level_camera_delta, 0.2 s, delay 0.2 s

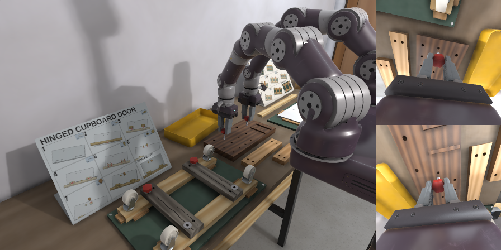R 276 527 1062, -1 100 0, 69 0 -72, 29. L 148 527 941, 0 100 -1, -69 1 72, 29. Base. Camera 636, -1 47 88, 100 3 0

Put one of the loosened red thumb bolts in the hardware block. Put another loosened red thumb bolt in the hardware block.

R501514499501500500472 L501513500501500500472 B500500500
